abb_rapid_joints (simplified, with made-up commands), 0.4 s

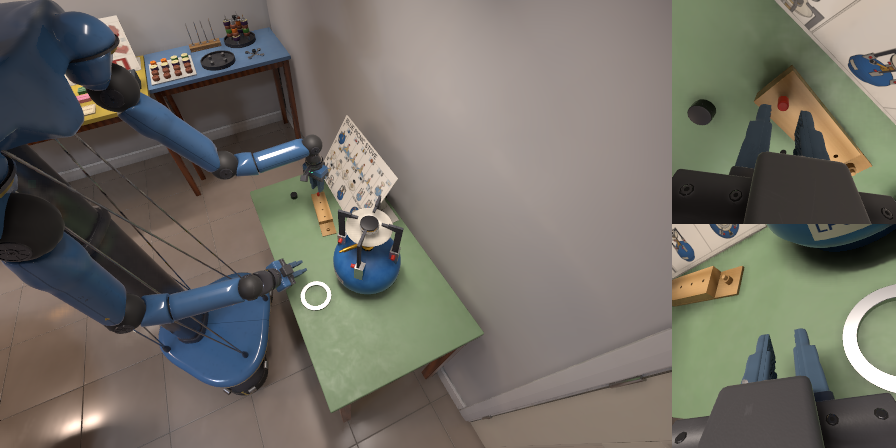R joints -17 -11 92 39 -35 -23, 473 -11 68, 60 56 -57, 43 -83 -36, 21. L joints 17 22 71 0 -93 33, 546 362 84, 0 0 -100, 78 -63 0, 25. Torso joints 705. Base. Camera 607 -552 1046, 0 59 -80, 100 -6 -4
T_ROB_R: MoveAbsJ [-17.1,-11.5,91.8,39.1,-34.9,-23.3], v10, fine, tool0;
T_ROB_R: g_MoveTo 21.5;
T_ROB_L: MoveAbsJ [17.4,21.9,71.3,0.0,-93.4,33.4], v10, fine, tool0;
T_ROB_L: g_MoveTo 25.4;
Set_torso [705.2];
Set_base [0.0,0.0,0.0];

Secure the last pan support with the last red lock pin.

T_ROB_R: MoveAbsJ [-17.1,-11.4,91.8,39.1,-34.9,-23.2], v10, fine, tool0;
T_ROB_L: MoveAbsJ [17.3,22.3,66.0,0.0,-88.5,34.0], v80, fine, tool0;
Set_base [0.1,0.0,0.0];
